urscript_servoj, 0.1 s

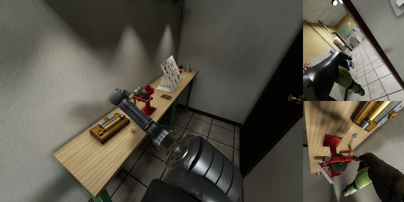R joints 29 36 1 94 -19 -88 -82, 492 -604 224, -3 -100 0, 65 -2 -76, 72, tips 15 -12 123, 14 107 123, 6 43 74, -10 40 66, -21 39 60. L joints 46 60 -16 119 46 -77 34, 533 333 342, 46 1 -89, -89 -1 -46, 72, tips 15 13 123, 15 -106 124, 6 -43 74, -10 -40 66, -22 -39 59. Torso joints 425. Base. Head -60 34. Camera 68 -77 613, 41 -72 -56, -87 -50 0
servoj([0.5127, 0.6224, 0.0143, 1.6378, -0.3285, -1.5316, -1.4365]) # right
rq_move(63) # right
set_thumb([0.015, -0.012, 0.123]) # right
set_index([0.014, 0.107, 0.123]) # right
set_middle([0.006, 0.043, 0.074]) # right
set_ring([-0.010, 0.040, 0.066]) # right
set_little([-0.021, 0.039, 0.060]) # right
servoj([0.8106, 1.0536, -0.2830, 2.0818, 0.8048, -1.3420, 0.5995]) # left
rq_move(63) # left
set_thumb([0.015, 0.013, 0.123]) # left
set_index([0.015, -0.106, 0.124]) # left
set_middle([0.006, -0.043, 0.074]) # left
set_ring([-0.010, -0.040, 0.066]) # left
set_little([-0.022, -0.039, 0.059]) # left
set_torso([0.425])
set_base([0.000, 0.000, 0.0000])
set_head([-1.0482, 0.5944])

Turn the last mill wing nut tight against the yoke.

servoj([0.4667, 0.6224, 0.0265, 1.6530, -0.3311, -1.5203, -1.4171]) # right
rq_move(66) # right
set_index([0.015, 0.104, 0.124]) # right
set_ring([-0.010, 0.040, 0.065]) # right
servoj([0.8117, 1.0527, -0.2840, 2.0817, 0.8039, -1.3428, 0.5995]) # left
set_index([0.015, -0.107, 0.123]) # left
set_middle([0.006, -0.044, 0.073]) # left
set_little([-0.021, -0.039, 0.060]) # left
set_base([0.000, 0.000, -0.0003])
set_head([-1.0471, 0.5945])
